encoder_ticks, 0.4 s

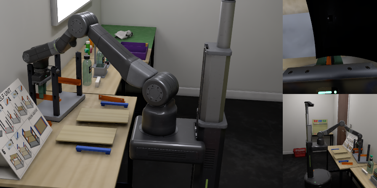R joints 23 67 47 0 66 168, 670 -326 905, 1 0 -100, 18 98 1, 16. Torso joints 525. Base. Camera 36 1462 1669, 7 -92 -37, -100 -8 3
2307,2808,2581,2052,2799,3955,16,525,0,0,2048

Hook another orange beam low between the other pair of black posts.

2307,2790,2576,2050,2822,3955,16,525,0,0,2048
